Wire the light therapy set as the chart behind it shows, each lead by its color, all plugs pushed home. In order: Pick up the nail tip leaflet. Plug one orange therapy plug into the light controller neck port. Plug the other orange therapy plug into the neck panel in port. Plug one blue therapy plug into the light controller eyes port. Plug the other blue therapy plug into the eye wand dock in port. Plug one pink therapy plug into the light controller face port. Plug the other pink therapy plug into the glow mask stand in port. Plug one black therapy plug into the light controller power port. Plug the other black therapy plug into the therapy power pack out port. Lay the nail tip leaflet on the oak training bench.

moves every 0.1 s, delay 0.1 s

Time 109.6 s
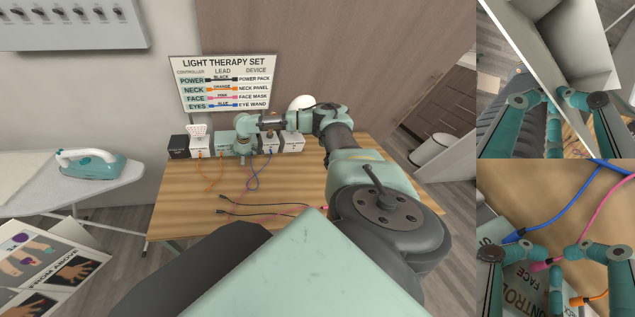C548 R509648383499598518413508452022t500481632i517510633m483510632e573570348 L371578233497600502419496558000t500509645i505496645m495495645e373544165 E465548

R503476487500503500500
R505473477499506500500
R509474469499509500500
R519481464499514500500
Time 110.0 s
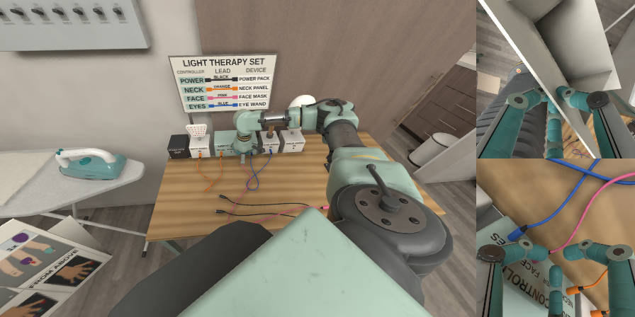C548 R510641379499598518411507454022t500481632i517510633m483510632e576566347 L371578233497600502419496558000t500509645i505496645m495495645e373544165 E465548

R531488463499518500500
R542496465498521500500
R548501467498522500500
R551504468497523500500
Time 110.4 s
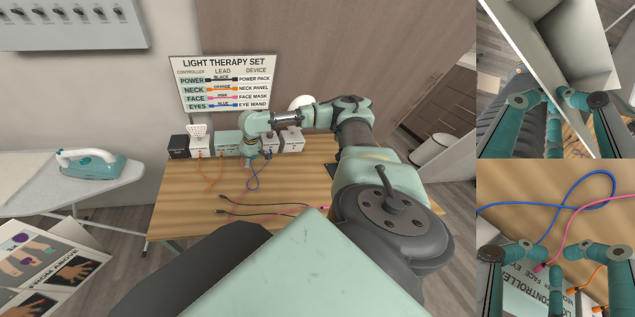C548 R518636367502598517404507472022t500481632i517510633m483510632e585562344 L371578233497600502419496558000t500509645i505496645m495495645e373544165 E465548

R551505468498523501500
R551504468498524501500
R551504468498524501500
R551504468498524501500
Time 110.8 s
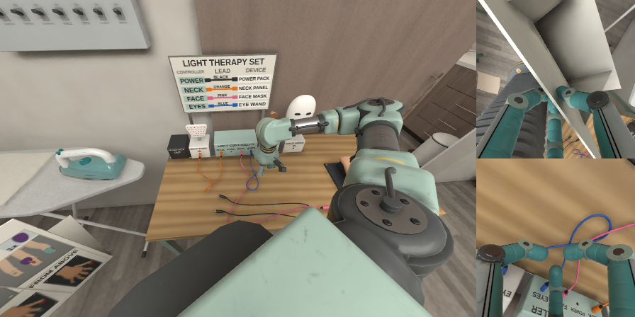C548 R535638356505599514400506499022t500481632i517510633m483510632e599560336 L371578233497600502419496558000t500509645i505496645m495495645e372544165 E465548

R551504468498523501500
R550504469498523501500
R550504470498523501500
R549504470498524501500
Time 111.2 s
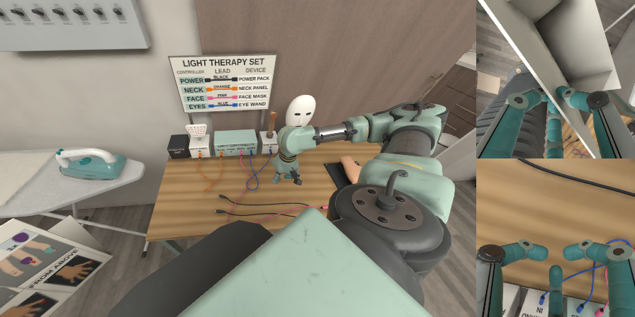C548 R552640346507599510404505526022t500481632i517510633m483510632e612557325 L371578233497600502419496558000t500509645i505496645m495495645e372544166 E465548

R548504470499524501500
R547503470499524501500e528484458 Le499500500
R547503471499523501500e527485456
R547503471499523502500
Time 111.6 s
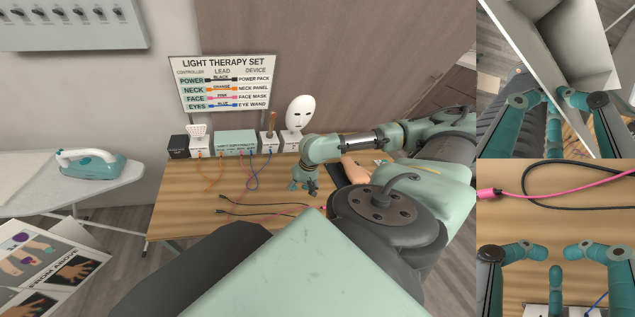C548 R569642335509599506415504552022t500481632i517510633m483510632e623551311 L371578233497600502419496558000t500509645i505496645m495495645e372544166 E465548

R548504471499523502500
R547504471499523502500
R544503473499522501500e516485455
R535503478499517501500e511489465
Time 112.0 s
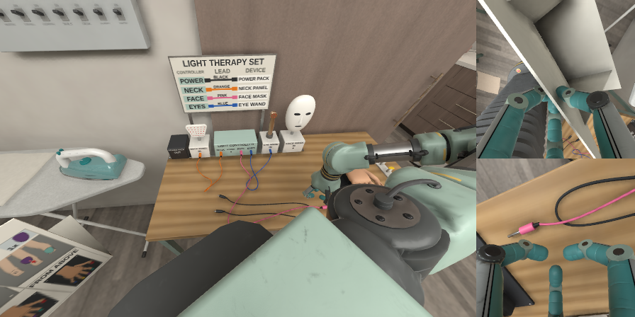C548 R584643326507600503432503573022t500481632i517510633m483510632e631545295 L370578233497600502419496558000t500509645i505496645m495495645e372544166 E465548

R525502484500512501500
R514501491500507500500
hold
R502499499
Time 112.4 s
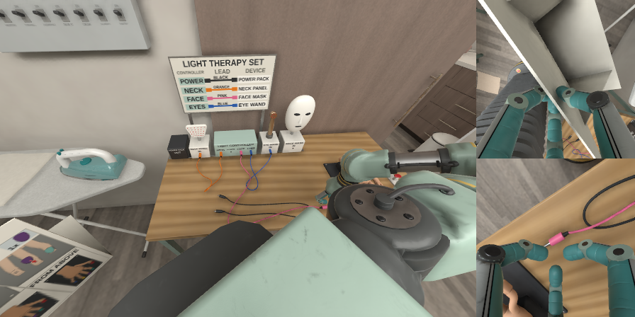C548 R594645320507600501446503584022t500481632i517510633m483510632e634542285 L370579234497600502419496558000t500509645i505496645m495495645e372544166 E465548

hold
hold
R498503499t500504500i497498500m503498500
R494508499t500502500i498499499m502499499
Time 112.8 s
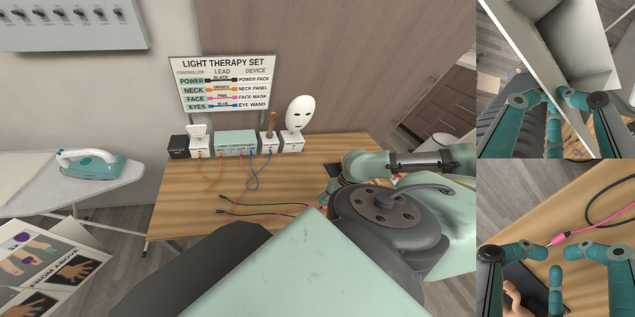C548 R595645319507600501447503584022t500481632i517510633m483510632e634542285 L370579233497600502419496558000t500509645i505496645m495495645e372544166 E465548

R487516499500501501500t500504498i495497497m504497497
R483522499500502501500t500501500i499500500m501500500
R484525499t500502499i497498499m503498499
R488525499501502500500t500500501i500500501m500500502
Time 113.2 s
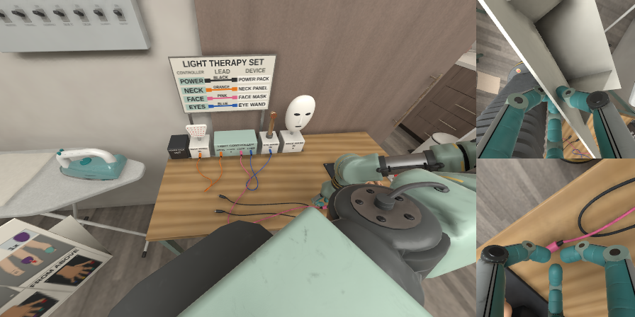C548 R590650319507600501448503585015t500484632i513508631m486508631e633545290 L370579233497600502419496558000t500509645i505496645m495495645e372544166 E465548

R494521499i499499500m501499500e493514519
R498516499t500499501i501501501m499501501
R500511498t500500501m500500501
R501506498
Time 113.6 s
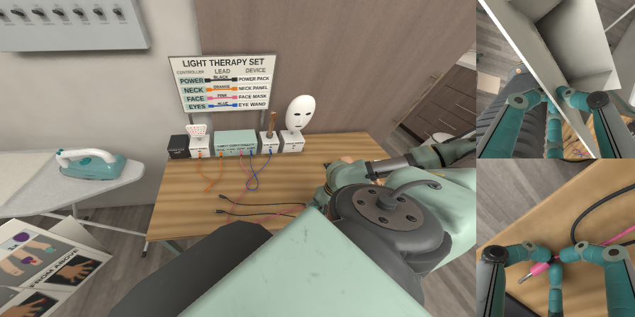C548 R588657319507600501449502586014t500484632i512507631m487508632e630549297 L370578233497600502419496558000t500509645i505496645m495495645e372544166 E465548

R502505499i502501503
Ri503501504
Ri504501505
Ri505501506
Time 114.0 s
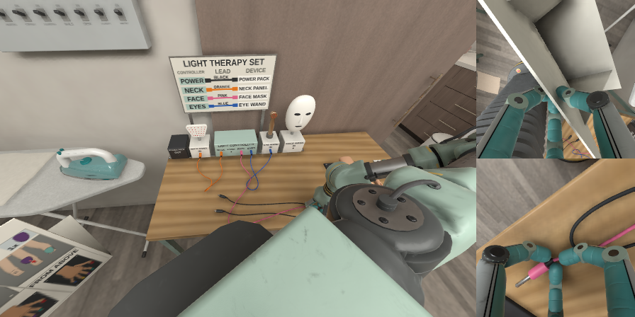C548 R588658320506600502449502586013t500485632i511507629m487508633e630550298 L370579233497600502419496558000t500509645i505496645m495495645e372544167 E465548

hold
Rt500504500i502500505m504498500
Rt500505500i500499504
Ri499499503m504497500
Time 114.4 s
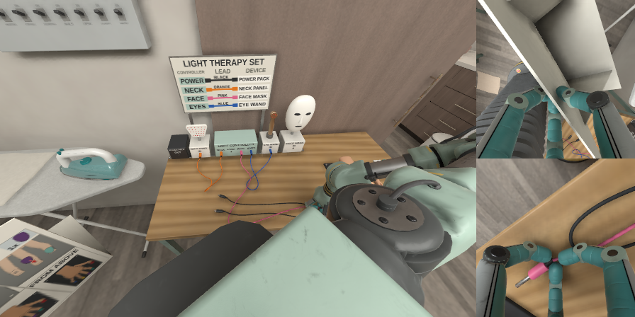C548 R587658320506600502449501586009t500487632i510506630m488507633e630550298 L370579234497600502419496558000t500509645i505496645m495495645e372544167 E465548

Rt500504500i504502503m504497500
Rt500499500m502499500
Rt500502499i500499502m503498498
Rt500503498i497498500m505497496
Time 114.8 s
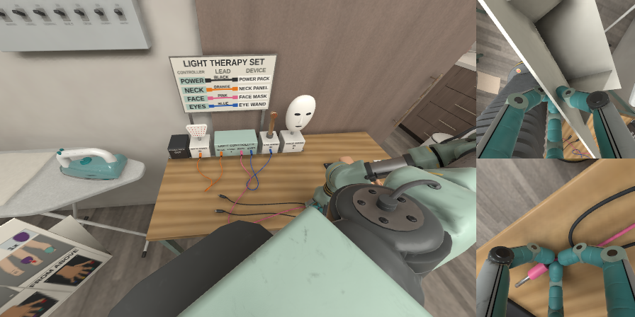C548 R588658320506600502449501586006t500489632i510506629m491506633e630550298 L371579233497600502419496558000t500509645i505496645m495495645e372544166 E465548

Rt500505497i495496499m507495495
Rt500505497
hold
hold
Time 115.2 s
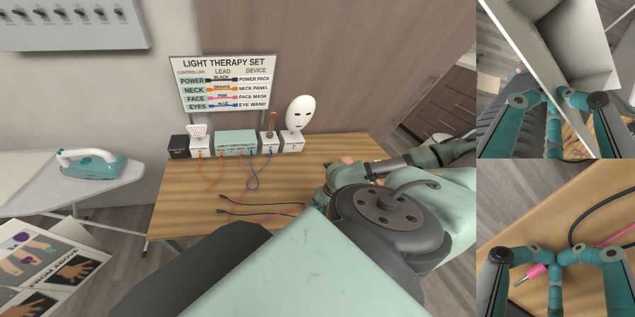C548 R587658319506600502449501586004t500490632i509506629m491505632e630550298 L370579233497600502419496558000t500509645i505496645m495495645e373544166 E465548

R504501499i496497499
R504498500
R504492500499499499500
R504486502499497500500
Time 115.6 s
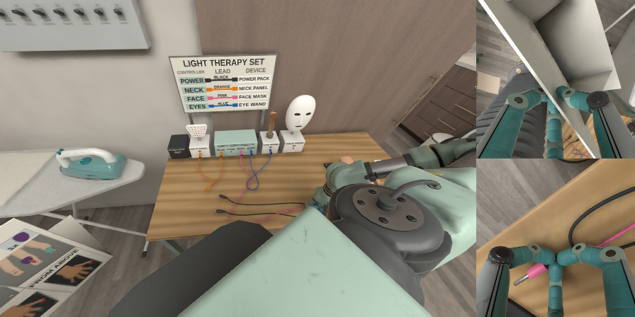C548 R588657319506600502449502586004t500491632i509506630m491505633e630550298 L370578233497600502419496558000t500509645i505496645m495495645e372544166 E465548

R501479506499492501500t500504498i497498499m506496496
R500475510500487501500t500502499i500500501m504497497
R498474515500482501500
R498476519500479501500m504497497e503495493
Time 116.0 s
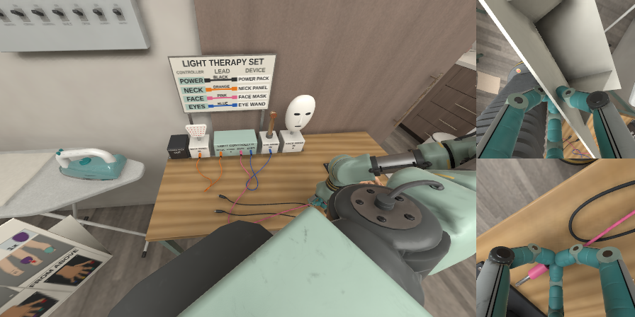C548 R587651322505600501440502580002t500491632i507504630m492506633e631547295 L370578233497600502419496558000t500509645i505496645m495495645e372544166 E465548

R497481524499477502500
R498487527499477502500
R498493530499477501500
R497496532499477501500
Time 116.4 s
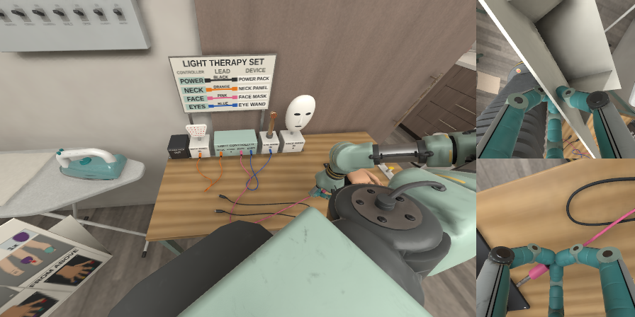C548 R587645330503600501421501562002t500491632i507504630m492506633e631546294 L370578233497600502419496558000t500509645i505496645m495495645e372544166 E465548

R497497533499477501500
R496497533499477502500
R497497532499477502500
R497497532499477501500
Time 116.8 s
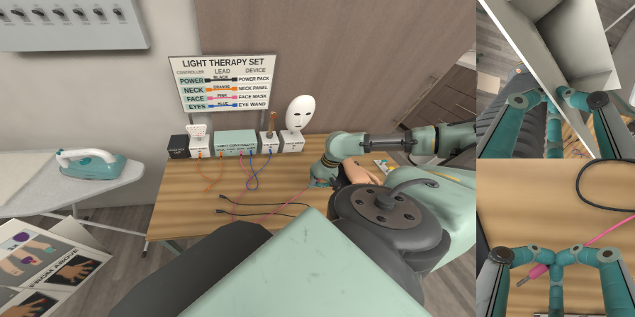C548 R585644341501600500408501538002t500491632i507504630m492506633e629547300 L370578233497600502419496558000t500509645i505496645m495495645e372544166 E465548

R497497532499477501500
R497497532498477501500
R496497532498477501500
R496497532498477500500
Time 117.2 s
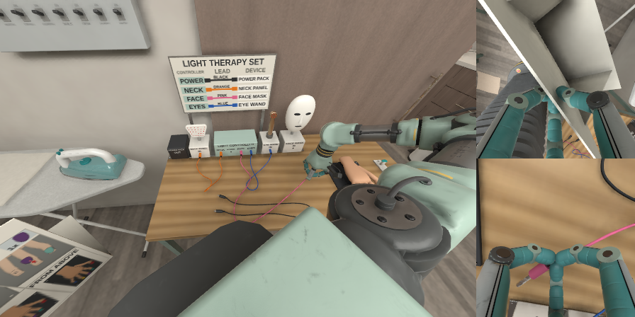C548 R584643352500600498401500512002t500491632i507504630m492506633e626549307 L370578233497600502419496558000t500509645i505496645m495495645e372544166 E465548

R496498532499477500500
R497498532499477500500
R497501532499477501500
R497505532499477500500
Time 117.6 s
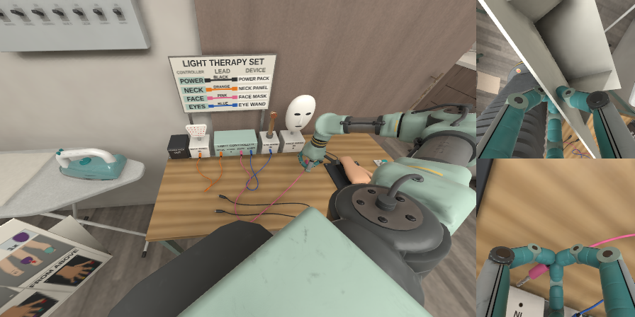C548 R583643363500600496401500485002t500491632i507504630m492506633e621552314 L370578233497600502419496558000t500509645i505496645m495495645e372544166 E465548

R497512530499478500500
R498516528499481500500
R498515525499485500500
R499512521499490500500
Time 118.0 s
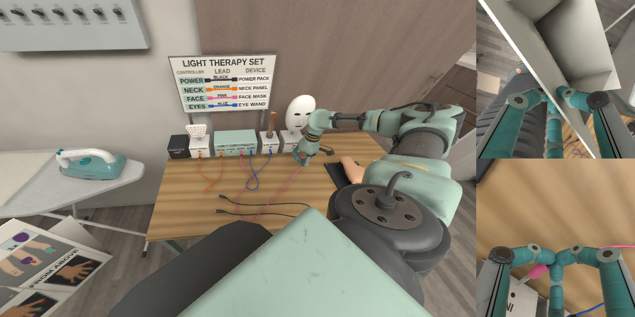C548 R582647374501600494408498461002t500491632i507504630m492506633e615556322 L371578233497600502419496558000t500509645i505496645m495495645e372544166 E465548

R499507514
R500503508
hold
R501499501
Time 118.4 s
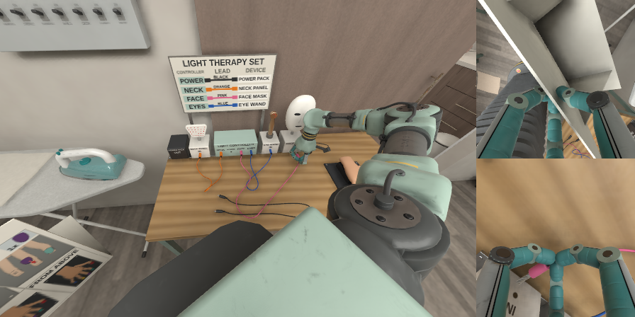C548 R581650379501600493411498455002t500491632i507504630m492506633e610559327 L371578233497600502419496558000t500509645i505496645m495495645e372544165 E465548

hold
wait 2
R498496500501500500500
R496493500502500500500
R494491501503500501500
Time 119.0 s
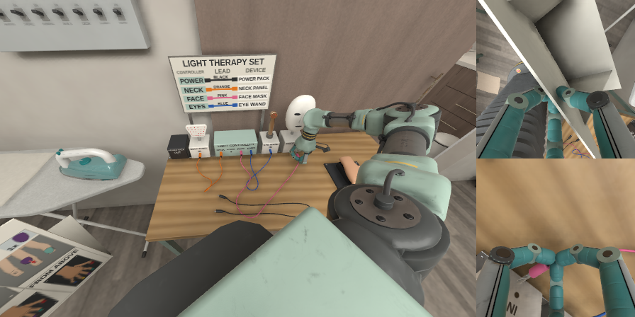C548 R581650379501600494411498455002t500491632i507504630m492506633e610559327 L371578233497600502419496558000t500509645i505496645m495495645e372544165 E465548

R494491501503500501500
R495494502
R497497503
R498501504
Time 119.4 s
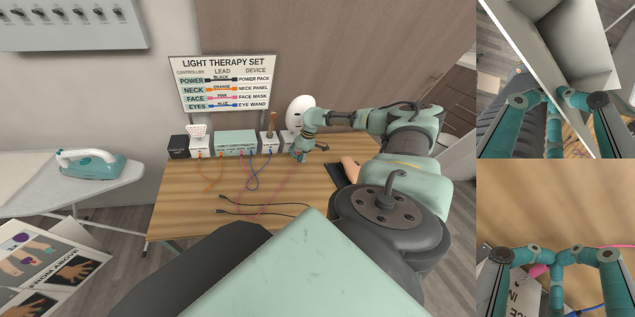C548 R579648380500600497411499455002t500491632i507504630m492506633e610558327 L371578233497600502419496558000t500509645i505496645m495495645e372544166 E465548

R498503504
R497504504
R497503504
R498500506502500500500
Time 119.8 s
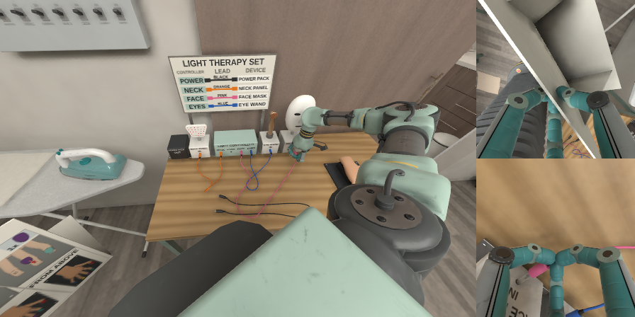C548 R578649382500600497411499455002t500491632i507504630m492506633e609559328 L371578233497600502419496558000t500509645i505496645m495495645e372544165 E465548

R500497507503500500500
R502496508505499500500
R502496508507499501500
R501497509508499501500t500502499i499499499m503496497
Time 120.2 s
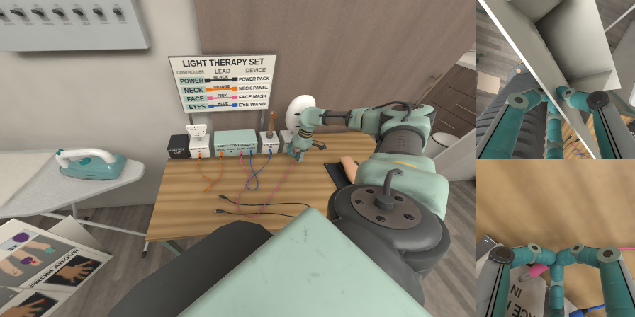C548 R578649384501600499411500454002t500491632i508505631m493507633e608559329 L371578233497600502419496558000t500509645i505496645m495495645e372544166 E465548

R500498510508499501500t500503499m503495497
R499499511508498501500t500504498i497498498m503495497
R499499510508498501500
R499498510508498501500
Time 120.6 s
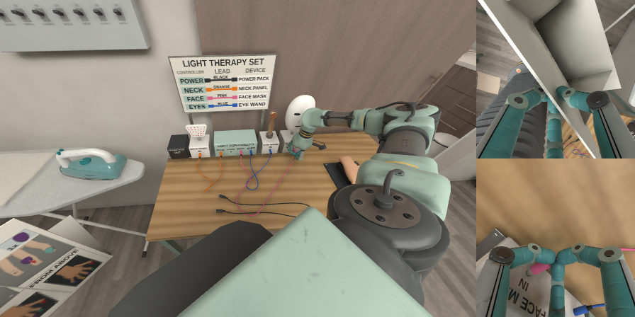C548 R578649387500600508412503453003t500491632i509506631m494507632e609559328 L370578233497600502419496558000t500509645i505496645m495495645e372544166 E465548

R499498511508499501500
R500498512
R500498512504500500500
R500498510
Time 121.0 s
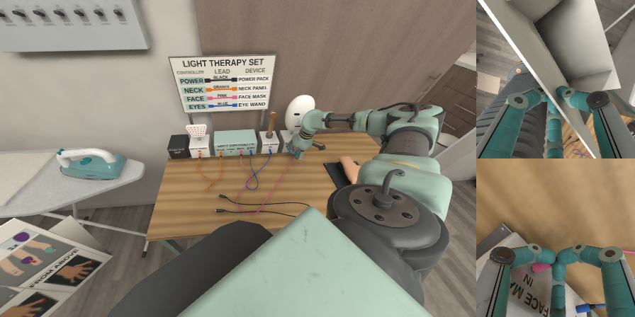C548 R578649390499599516412507452003t500491633i509506632m495508632e610558327 L370578234497600502419496558000t500509645i505496645m495495645e372544167 E465548

R500497508
R500497508
R500497509
hold
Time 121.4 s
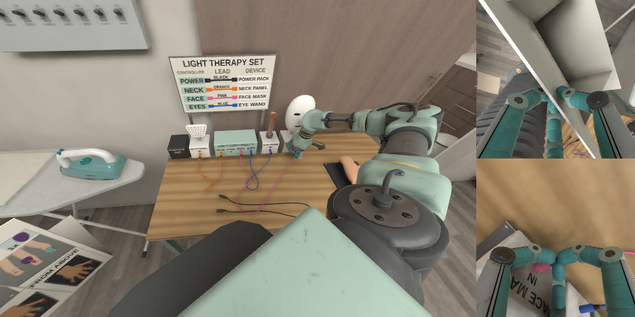C548 R578649391500599517412508452003t500492632i509506632m495508632e610559328 L370578234497600502419496558000t500509645i505496645m495495645e372544167 E465548

hold
hold
R500497503
R500497498
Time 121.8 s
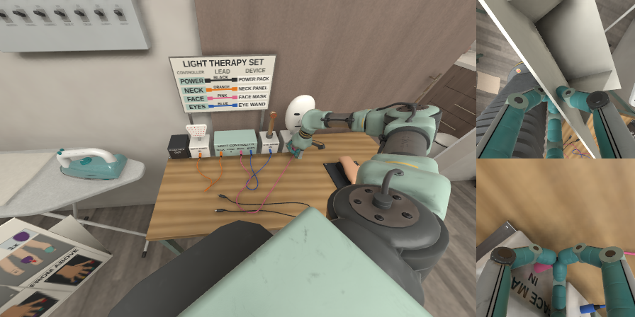C548 R578649392500599517412508452003t500492632i510507632m496509631e610559328 L370578234497600502419496558000t500509645i505496645m495495645e372544167 E465548

R500498497t500499499i499498499m499497499
R500498497t500494500i503501500m494500500
R501498497t500491500i507503501m490503501
R501498496t500491501m489503501
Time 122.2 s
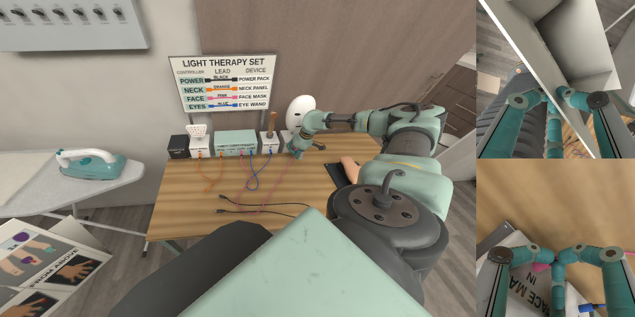C548 R578649390499598517412508452007t500488632i511507631m492508631e611558326 L370578233497600502419496558000t500509645i505496645m495495645e372544166 E465548

Rt500494500i506503501m491502501
Ri502501501m496500501
Rm499500500
hold
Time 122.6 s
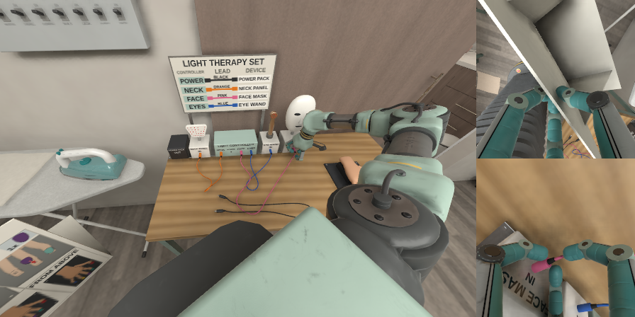C548 R578649389499598518412508452023t500481632i517510633m483510633e612558325 L371578233497600502419496558000t500509645i505496645m495495645e372544166 E465548

hold
R500495497t500501500
R501490495
R501482491500499501500
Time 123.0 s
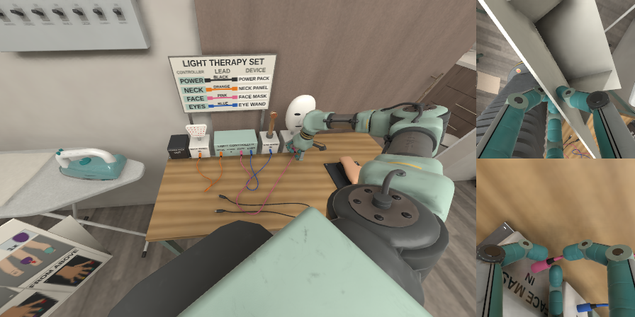C548 R578648389499598517412508452022t500481632i517510633m483510633e612558325 L371578233497600502419496558000t500509645i505496645m495495645e372544165 E465548

R501476486500498500500
R499472477500496500500
R496474469500493500500
R483480464499488500500
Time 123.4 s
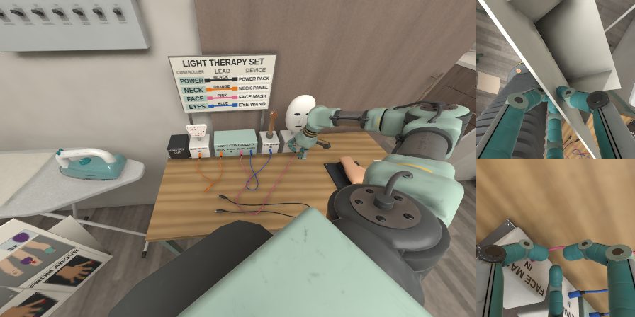C548 R578641384499598518414508450022t500481632i517510633m483510632e615555321 L371578233497600502419496558000t500509645i505496645m495495645e372544165 E465548

R469489463498485500500
R454497465498482500500
R446502468498480500500
R440504469498479500500
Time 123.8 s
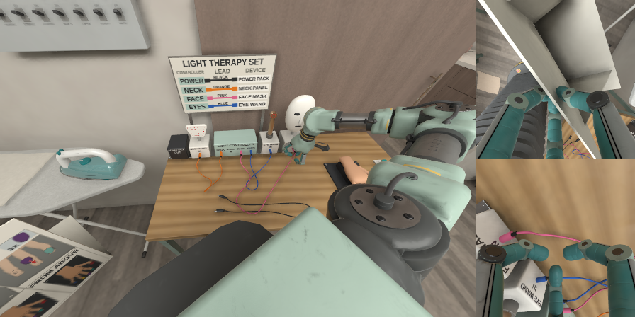C548 R567637372496599516424507436022t500481632i517510633m483510632e618553318 L370578233497600502419496558000t500509645i505496645m495495645e372544166 E465548

R439504468498479499500
R439504468498480499500e473510530
R440504468498480499500e468508532
R440504469498479500500e463509533
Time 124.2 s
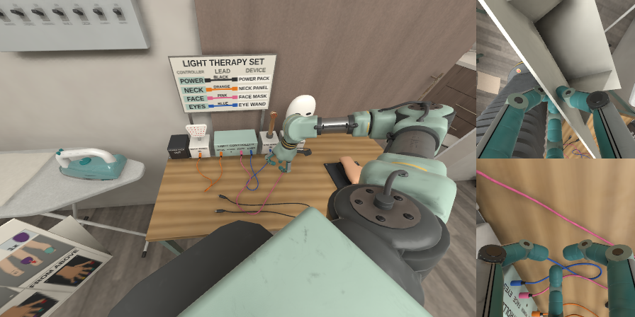C548 R546639361494599512442506419022t500481632i517510633m483510632e612557325 L371578233497600502419496558000t500509645i505496645m495495645e372544166 E465548

R442504470498479499500
R443504470498479499500
R443504471499479499500
R444504470499479499500
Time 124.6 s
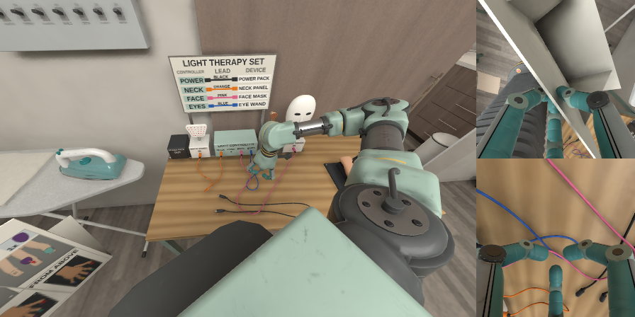C548 R526641351492599508464505407022t500481632i517510633m483510632e599560336 L371578233497600502419496558000t500509645i505496645m495495645e372544166 E465548

R445504471499479499500
R445504471498480499500
R445504471498480499500
R446504472499480499500
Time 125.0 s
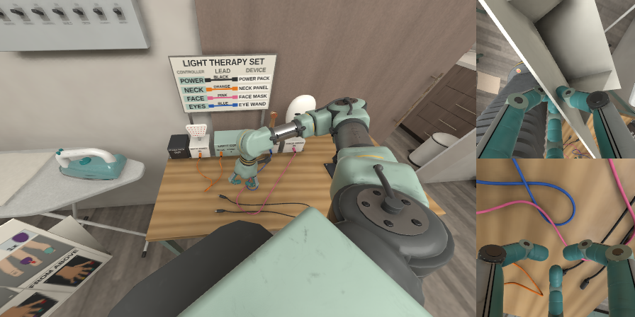C548 R507642342492600505488504401022t500481632i517510633m483510632e582564345 L371578233497600502419496558000t500509645i505496645m495495645e373544166 E465548

R450503474499481499500
R460502479500485499500
R472501484500489500500
R486500491500494500500
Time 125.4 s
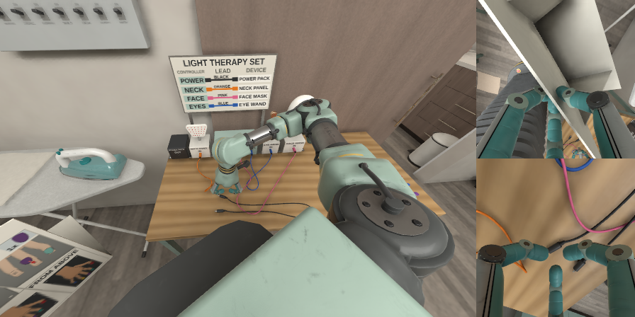C548 R491644333493600502509503400022t500481632i517510633m483510632e562568351 L371578233497600502419496558000t500509645i505496645m495495645e373544165 E465548

R495500496
hold
hold
hold
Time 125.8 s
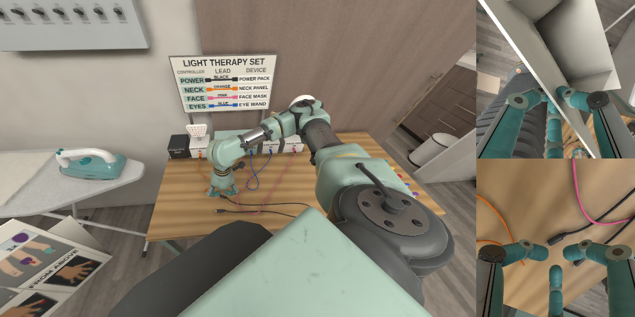C548 R488644332493600502513503401022t500481632i517510633m483510632e557569352 L371578233497600502419496558000t500509645i505496645m495495645e373544165 E465548

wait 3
R502499500
hold
hold
R504503499i498499499m501499500
R507508498500501500500t500503499i495497497m504498498
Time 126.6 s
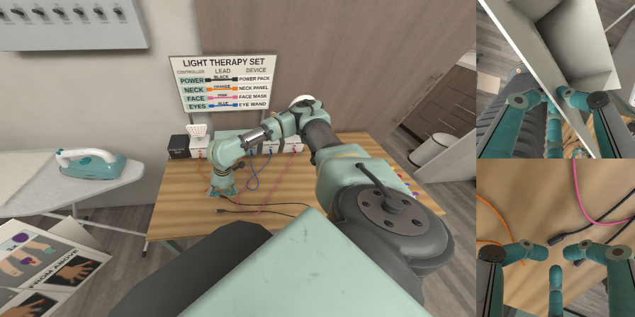C548 R488644332493600502512503401022t500481632i517509633m483510632e557569351 L371578233497600502419496558000t500509645i505496645m495495645e373544165 E465548

R511517497t500501500i499499499m501499500
R513523496500502500500t500502499i497498498m503498498
R512526496t500502501i500500501m501499501
R509524497t500501500i499499500m501499500
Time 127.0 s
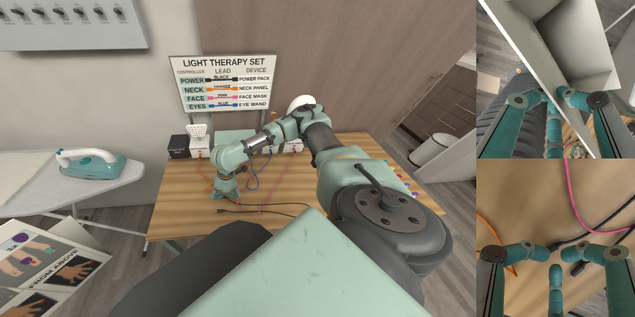C548 R491650331493600502511503401016t500483632i513508631m486508631e559572351 L371578233497600502419496558000t500509645i505496645m495495645e373544165 E465548

R506520498t500503498i496498498m504498498
R503515499t500501500i499500500m501500500
R502510499t500500501i501501501m500500501
R501506500m498501502
